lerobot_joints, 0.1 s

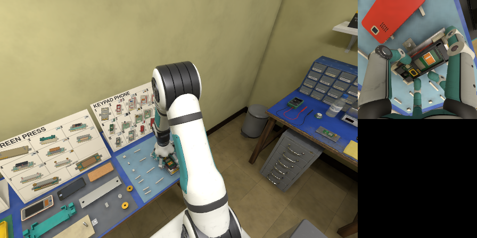R joints 16 36 118 -4 25 -104, 493 -134 26, 0 -3 -100, -3 100 -3, 50, tips 0 -34 135, 89 -29 145, 19 26 134, -19 26 134, -99 -32 141. Torso joints 740. Base. Camera 9 137 850, 58 -43 -69, -60 -80 0
{"j1.pos": 16.3, "j2.pos": 36.5, "j3.pos": 118.0, "j4.pos": -4.2, "j5.pos": 25.2, "j6.pos": -104.1, "grip.pos": 31, "thumb_x.pos": 0.0, "thumb_y.pos": -33.8, "thumb_z.pos": 135.3, "index_x.pos": 89.2, "index_y.pos": -29.4, "index_z.pos": 145.1, "middle_x.pos": 18.6, "middle_y.pos": 26.3, "middle_z.pos": 133.8, "ring_x.pos": -18.8, "ring_y.pos": 26.4, "ring_z.pos": 133.7, "little_x.pos": -98.9, "little_y.pos": -31.7, "little_z.pos": 140.8, "t1.pos": 740.2, "forward.pos": 0.0, "left.pos": 0.0, "turn_left.pos": 0.0}

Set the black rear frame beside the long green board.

{"j1.pos": 16.4, "j2.pos": 36.3, "j3.pos": 117.9, "j4.pos": -4.2, "j5.pos": 25.4, "j6.pos": -104.2, "grip.pos": 22, "thumb_x.pos": 0.0, "thumb_y.pos": -30.8, "thumb_z.pos": 133.2, "index_x.pos": 89.7, "index_y.pos": -29.1, "index_z.pos": 144.9, "middle_x.pos": 19.7, "middle_y.pos": 24.4, "middle_z.pos": 132.8, "ring_x.pos": -18.9, "ring_y.pos": 24.3, "ring_z.pos": 132.7, "little_x.pos": -99.8, "little_y.pos": -32.0, "little_z.pos": 140.4, "t1.pos": 740.2, "forward.pos": 0.0, "left.pos": 0.0, "turn_left.pos": 0.0}
